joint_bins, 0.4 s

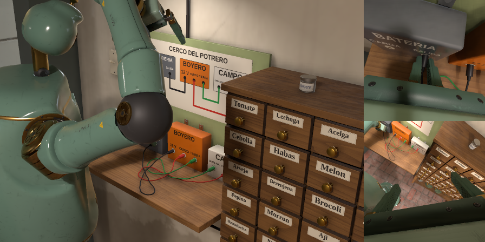R joints 133 52 -55 116 -103 122 -36, 293 -172 616, 54 42 -73, 84 -36 41, 110. L joints 5 22 23 102 39 -89 37, 448 522 53, 52 30 -80, 48 -88 -1, 13. Torso joints 427. Base. Camera 34 -1158 849, 29 88 -37, 95 -31 1

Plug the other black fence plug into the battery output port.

128 128 128 128 128 128 128 255 128 128 128 128 128 127 128 57 128 128 128 128
